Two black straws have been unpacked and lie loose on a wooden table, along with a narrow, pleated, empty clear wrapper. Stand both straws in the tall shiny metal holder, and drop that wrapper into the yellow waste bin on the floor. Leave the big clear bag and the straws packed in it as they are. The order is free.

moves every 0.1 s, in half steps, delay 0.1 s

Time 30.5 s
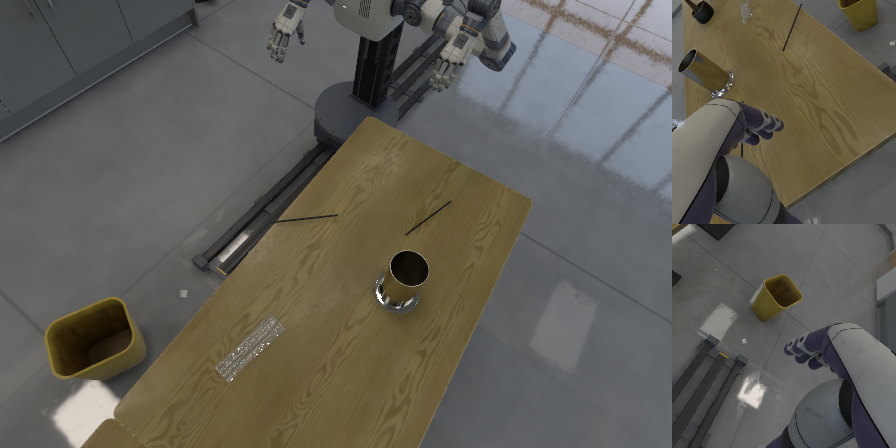C559 R478722548500600500440500420096t515488623i521606624m504606625r487607622l472604602e444691634 L599715520500600500560500580096t515512623i521394624m504394625r487393622l472396602e659727569

hold
Lm500502500
Li498500500m500519499r500511501l500502501
Li496500500m500544485r500542494l502524507
Li495500500m502555462r502563467l506554496
Lm502540456r503550448l507561468
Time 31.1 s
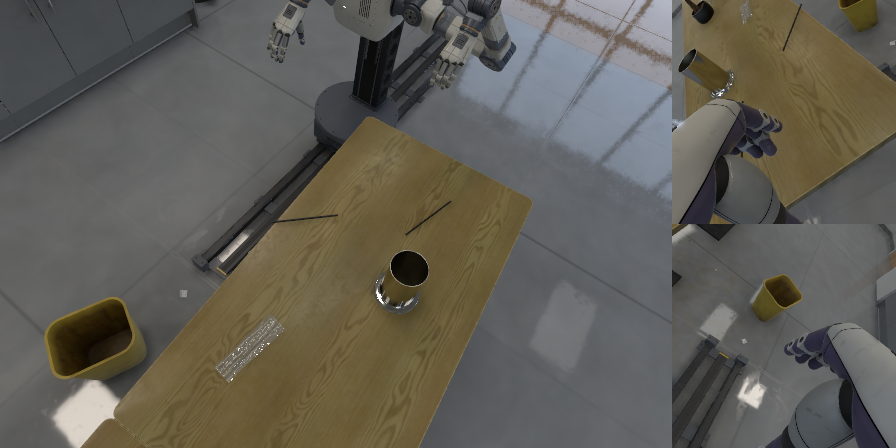C559 R478722548500600500440500420096t515488623i521606624m504606625r487607622l472604602e444691634 L599715520500600500560500580085t515512623i518395624m504428617r487423620l473411608e659727569

Li498500500r502523457l505538455
Ll501511465
Lm500501494l500500486
Lm500500495r500500498l501500497
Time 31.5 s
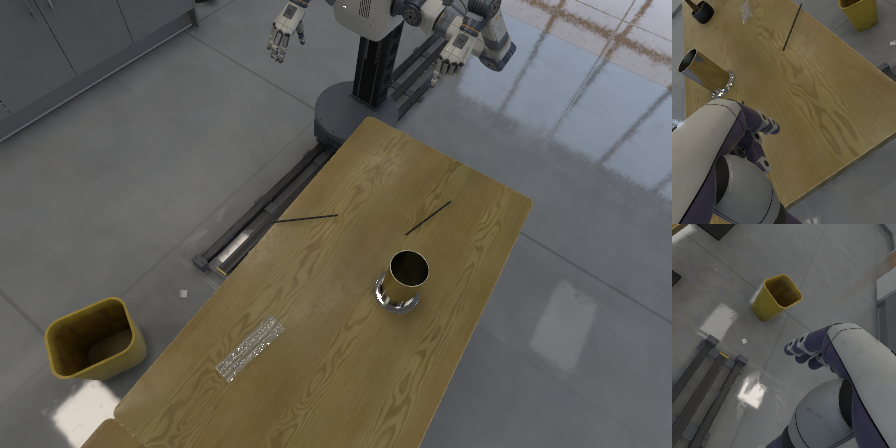C559 R478722548500600500440500420096t515488623i521606624m504606625r487607622l472604602e444691634 L599715520500600500560500580071t515512623i515395624m506457579r490461570l478462564e659727569

Lr500500498l501500498 B503500502
Lr500500498 B512500508
Lr500500498 B524500516
Ll500500499 B535500524
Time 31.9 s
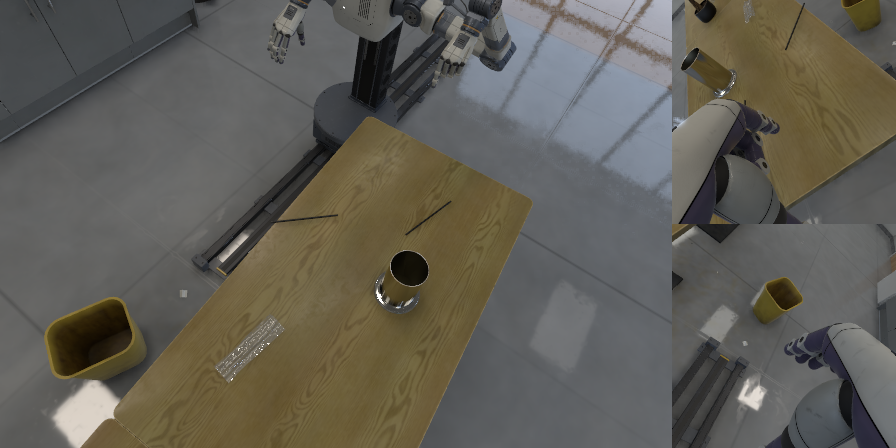C559 R478722545500600500442500419096t515488623i521606624m504606625r487607622l472604602e443691631 L599714519500600500559500581072t515512623i515394624m506456574r490461568l479462561e659727568

B545499530
Lr500499499l500499499 B553498535
B559496540
Lr500499499 B563494543
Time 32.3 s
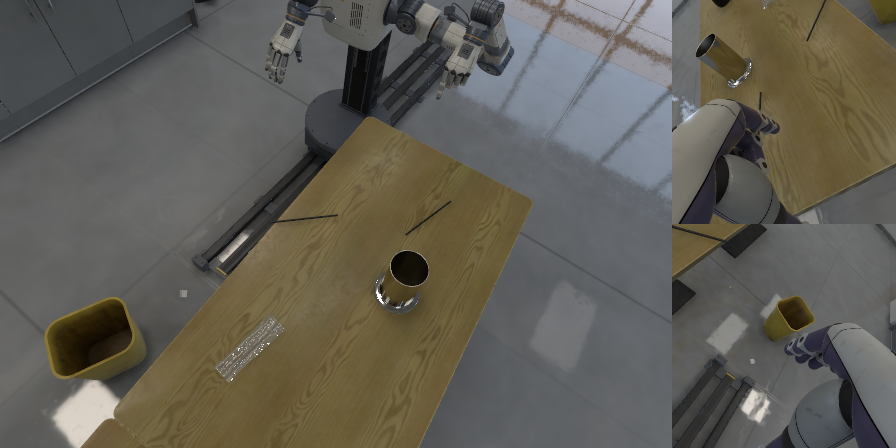C559 R478722521500600500450500414096t515488623i521606624m504606625r487607622l472604602e436691607 L601715506500600500551500586072t515512623i515394624m506456574r490460567l479461560e656727562

B563492543
B562490543
B560489542
B554488538
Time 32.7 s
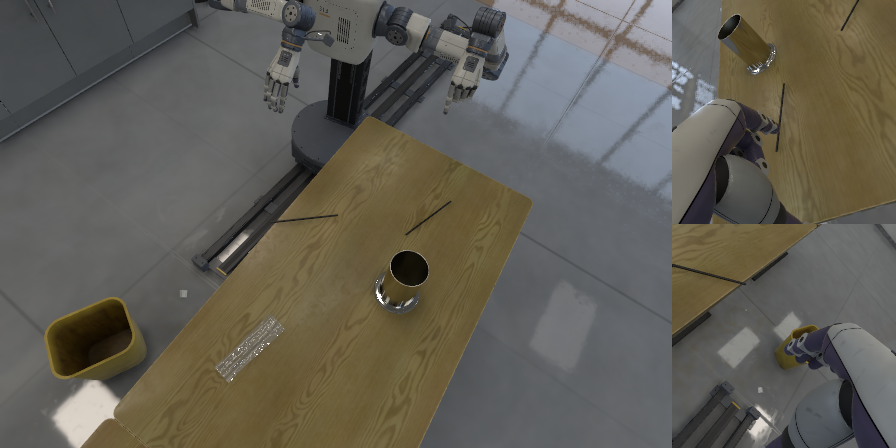C559 R479722491500600500462500408096t515488623i521606624m504606625r487607622l472604602e426691570 L603715492500600500539500592072t515512623i515394624m506456574r490460566l479461560e650728555

B546487532
B537489527
B528492520
B516494512
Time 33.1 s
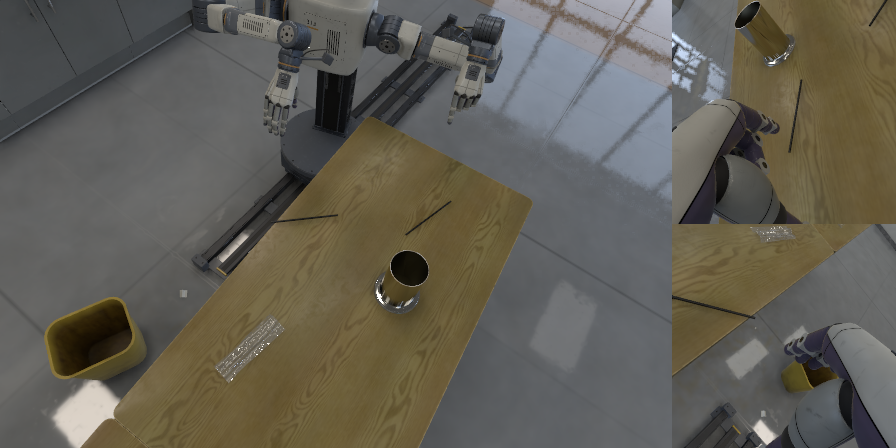C559 R480722470500600500471500404096t515488623i521606624m504606625r487607622l472604602e419691542 L603715484500600500530500595072t515512623i515394624m506456574r490460566l479461560e644727551

hold
hold
hold
hold
